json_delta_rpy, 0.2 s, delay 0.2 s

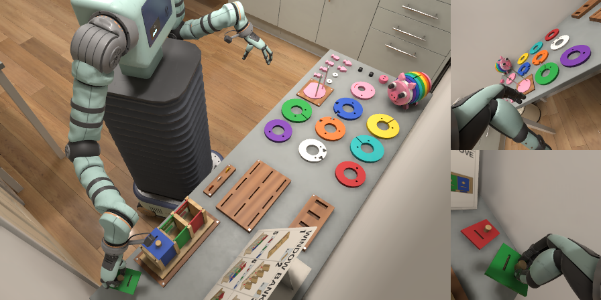R 173 -677 91, 0 0 -100, -18 -98 0, 8, tips 12 28 104, 17 49 106, 4 48 104. L 341 216 139, 0 0 -100, -100 0 0, 81, tips 13 10 103, 18 -89 104, 3 -90 105. Base. Camera 535 -814 1023, -18 54 -82, 96 28 -3

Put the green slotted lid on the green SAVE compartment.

{"right": {"position": {"x": 2.5, "y": 5.7, "z": 12.5}, "rotation": {"roll": 0.0, "pitch": 0.0, "yaw": 8.1}, "grip": 0.00, "index": {"index_x": 0.2, "index_y": -1.6, "index_z": 0.1}}, "left": {"position": {"x": -0.3, "y": 0.1, "z": 0.1}}}
